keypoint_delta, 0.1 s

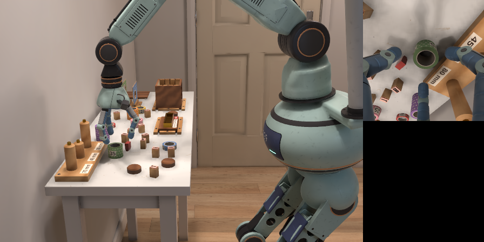R -205 432 1162, 0 100 0, -100 0 0, 70, tips 0 -43 147, 37 21 147, -37 21 147. Camera 501, -1 32 95, 100 2 0

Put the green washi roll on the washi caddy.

R498500500504500498495500503t500500500i500500500m500500500
